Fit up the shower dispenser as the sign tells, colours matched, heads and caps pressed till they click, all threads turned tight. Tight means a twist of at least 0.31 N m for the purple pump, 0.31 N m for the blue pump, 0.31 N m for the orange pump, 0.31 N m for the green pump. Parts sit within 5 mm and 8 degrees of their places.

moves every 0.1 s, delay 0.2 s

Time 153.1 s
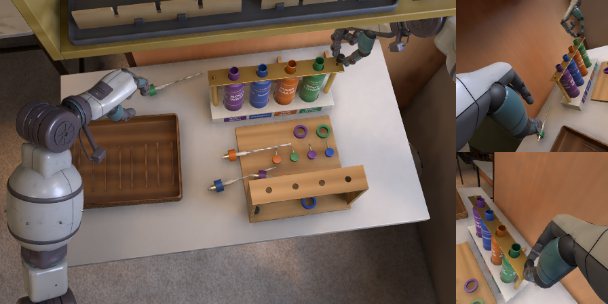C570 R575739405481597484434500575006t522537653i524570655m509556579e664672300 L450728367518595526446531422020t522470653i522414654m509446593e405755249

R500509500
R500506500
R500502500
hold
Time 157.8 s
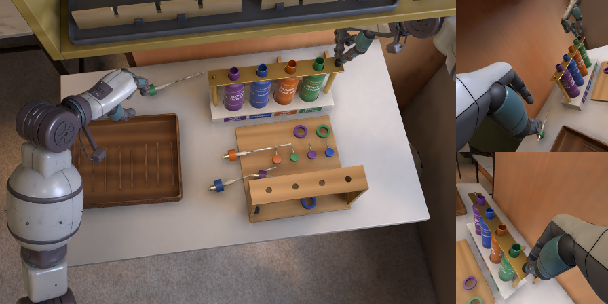C570 R576738404485598486434500575000t521548654i525565655m509554592e664669300 L450728367518595526446531422020t522470653i522414654m509446593e405755248

Rt500503499i500502500
R500502500m500500502
R500506500t500504499
R500509500
R500509501
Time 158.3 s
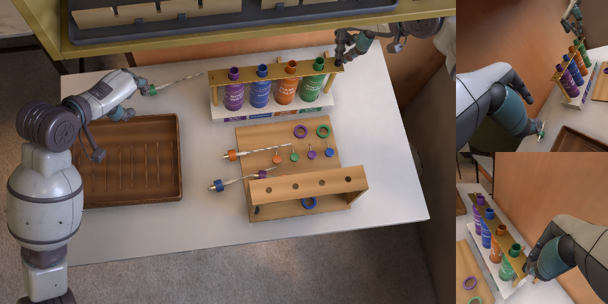C570 R576738404485598486434500575000t521547654i526563654m509554591e664670300 L450728367518595526446531422020t522470653i522414654m509446593e405755248

R500509501
R500512500t501509498i501497499m500500499
R500515500t501515496i501491497m500500498
R500517500t502517495i502489496m500500496
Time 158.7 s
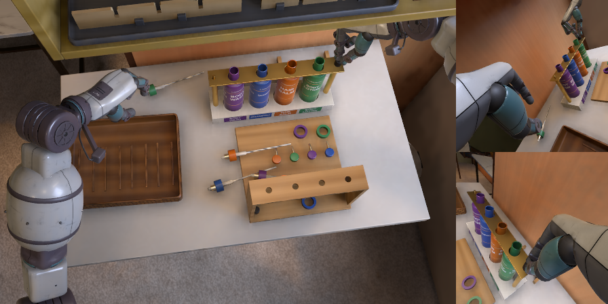C570 R576740404484598486434500575000t521547654i526562654m509554592e664671300 L450727366518595526446531422020t522470653i522414654m509446593e405755248

R500519500t505540481i507463479m500500496
Rm500500496
Rt505539482m500500496
Rm500500496
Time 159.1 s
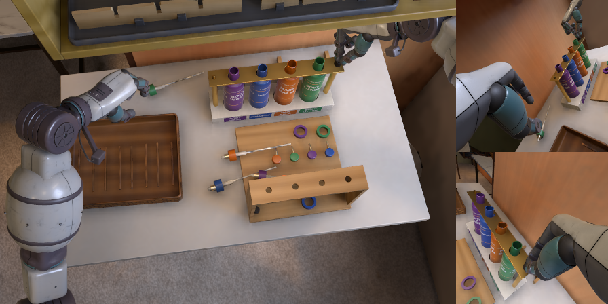C570 R576740404484598487434499575000t521548654i526562654m509554588e664671300 L450727366518595526446531422020t522470653i522414654m509446593e405755248

hold
Rm500500496
hold
R500517500 L501501503t500503500i500498500
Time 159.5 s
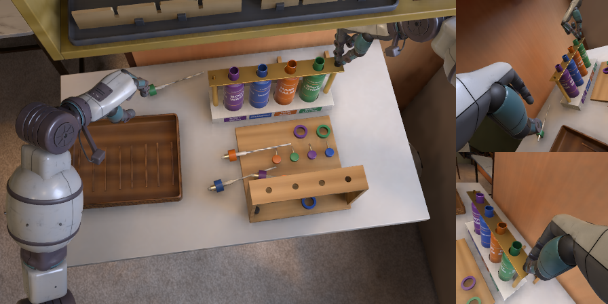C570 R576740404484598487434499575000t521548654i526562654m509554583e664671300 L450727366518595526446531422020t522470653i522414654m509446593e405755248

R500512500m500501498 L508501503499500499500
R500505500 L517501502499500497500
R500495500e501493499 L532501501500501495500
R502484499 L545502498500501494500
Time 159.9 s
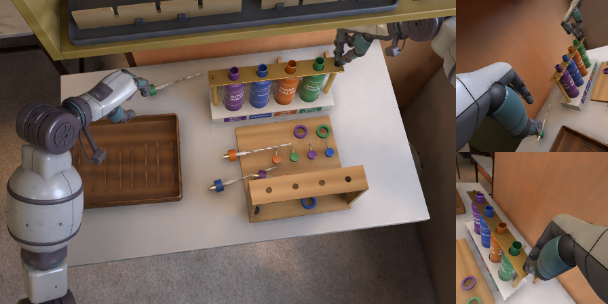C570 R576740404484598486434500575000t521548653i526562654m509555579e664671300 L452728366519595525447531421023t521473653i522412654m509446593e406756249

R512477494505498501500 L554502493500500494500
R526478489510497502500t502506498i500498499m500500504 L555501488501499495500
R541485484513496503500m500499506 L555503482e526518498
R548490482513496503500t505531487i505472486 L555505478502499501500e525517497
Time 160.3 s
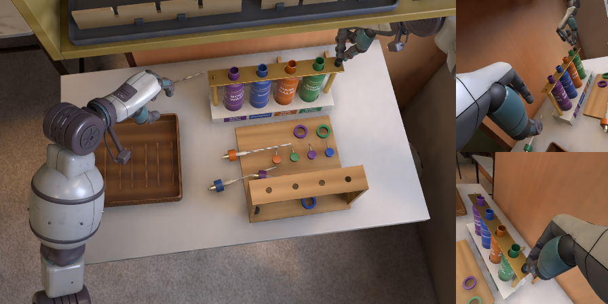C570 R578734404484598490433497574000t520550653i526562654m509555579e669669295 L470728365526593525449535421024t521473653i522412655m509446593e415761251

R550493482511497503500t506537483i507464481m500500501 L552507473502498504500e522515496
R550495482507498502500m500501497 L549508469502496507500
R549494482506498502500t507535483m500500496 L545508464502496510500
R550495482506498502500t507528487i506471486m500500496e523503461 L543508460502495513500
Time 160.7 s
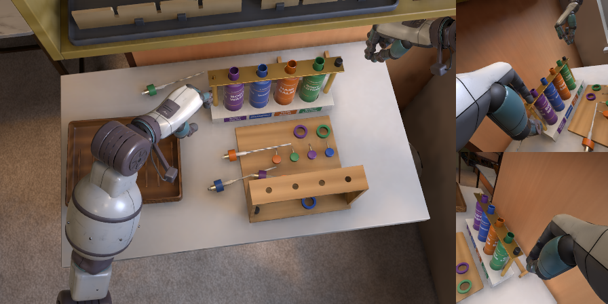C570 R597730397481598506430482569000t519552652i526563655m509555584e683672278 L492730356523593529450536421024t521473653i522412655m509446593e424768250

R549499482507497502500t505521491i504478490m500500497 L541509457502495514500
R546500485508497502500t504514494i504485494m500501497 L542510457502495515500
R535504488507498501500t503506497i502493498m500501497 L541511457502495515500
R522502493505499501500t502500499i500501500m500501497 L541510458502495515500
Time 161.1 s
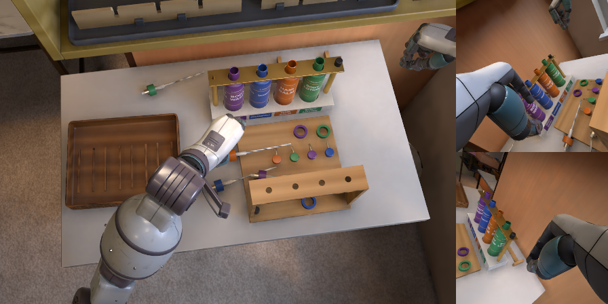C570 R614727391478597514429475565000t518552652i525564655m509555579e690673266 L506733342507594533450531419024t521473653i522412655m509446593e429770250

R509501497t501499499m500500501 L539510458502495515500
R503501500t501500499i500501500m500499505 L538510460502495515500
Rt501503499m500499507 L530508468502496512500
Rm500499506 L521505479501497508500
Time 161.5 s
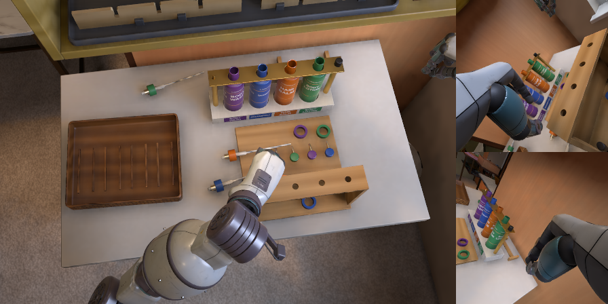C570 R625728388477595521428469562000t519547652i527562654m509556576e694675257 L522737324485592536451524417024t521473653i522412655m509446593e440772255

R500500500 L514504485500498506500
L513504486500498506500
Rt501503499m500500501 L515504486500499505500e536515490
L518507483500498507500e562534461
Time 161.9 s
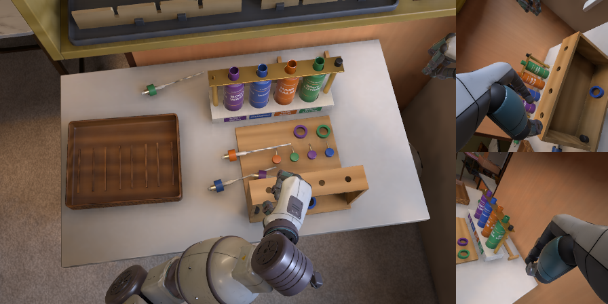C570 R625728388477595520428469562000t519547652i527562654m509555584e694675257 L531739314471588537452520415024t522473653i522412655m509446593e451772260

L526514473501496511500e581542439
L531520466503494516500e574532436
L528529467504494519500e549522442
L517537478503494520500e524516445
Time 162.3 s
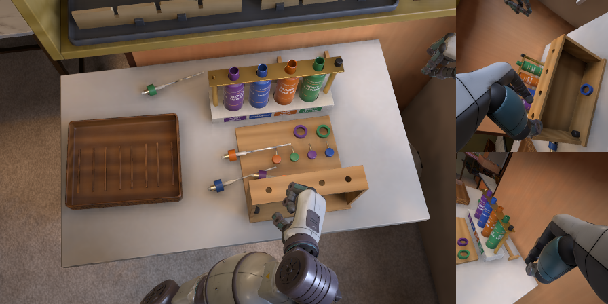C570 R625728388477595520428469562000t519546652i527562654m509555585e694676257 L539743305459583537453515413024t522473653i522412655m509446593e479786242

L500547494502495518500e506516440
L488550507502497515500e493513442
L478550516501499512500e476509462
L473545523501500509500e464503485
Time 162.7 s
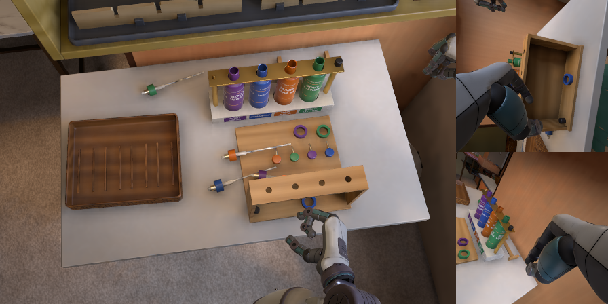C570 R625728388477595520428469562000t519546652i527562654m509555585e694675257 L544755298438570536457508410024t522473653i522412655m509446593e486790225

Ri500504501 L470542527500500507500e460500497
L472537525500500505500e464498499
L479526519500500503500e474498500
L487516511
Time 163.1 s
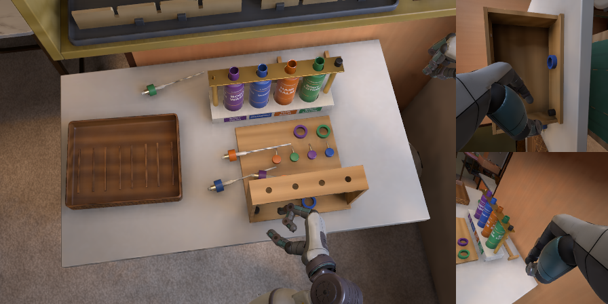C570 R625728388477595520428469562000t519546652i528562654m509555585e694675257 L534774306428560535458503409024t522473653i522412655m509446593e474793215

L494508505
L498503502500500500500
hold
L500500500
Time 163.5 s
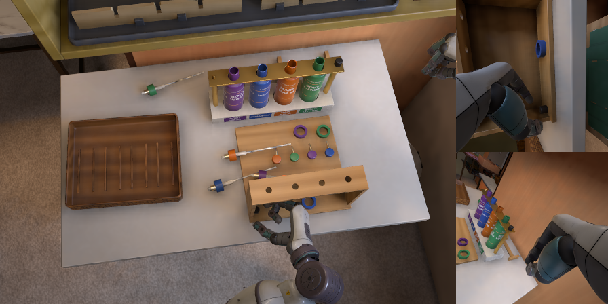C570 R625728388477595520428469562000t519547652i528562654m509555585e694675257 L527781311426558535458502409024t522473653i522412655m509446593e467792215

hold
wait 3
L500501501
hold
hold
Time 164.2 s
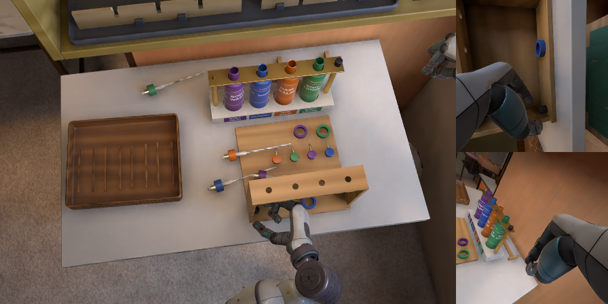C570 R625728388477595520428469562000t519547652i528562654m509555585e694675257 L527781311426558535458501409024t522473653i522412655m509446593e467792215

hold
L496502502
L492505504
Ri500503501 L488508506
L487509507
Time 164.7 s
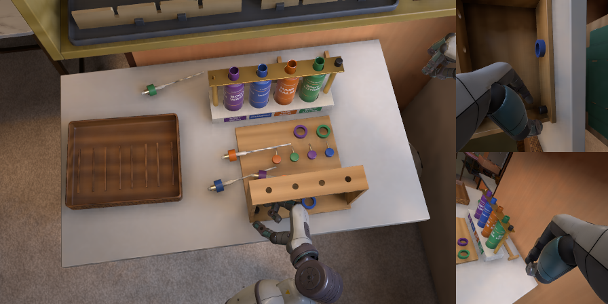C570 R625728388477595520428469562000t519547652i528562654m509555585e694675257 L527782312426558535458501409024t522473653i522412655m509446593e467792215

Rt501503499i499502500 L488509506
Rt501508498i500495498m500500501 L491508504
Rt503521492i502481491 L494507503
Rt502516494i502488495m500500496 L496506502
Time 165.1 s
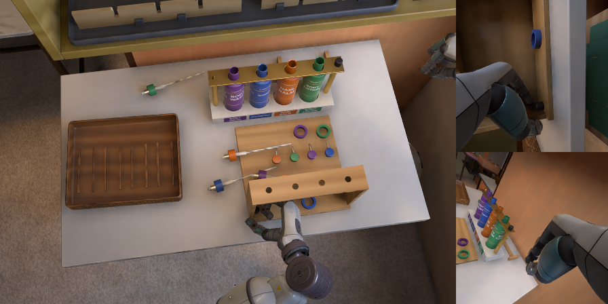C570 R625728388477595520428469562000t520548652i527563655m509555585e694675257 L521786314426558535458501409024t522473653i522412655m509446593e461791214

Rt502508497i502498499m500500496 L498503500
Rt502501499i501505501m500500496 L499501497
Rt501499500i499504501m500501497 L501500494
Rm500501500 L501500493
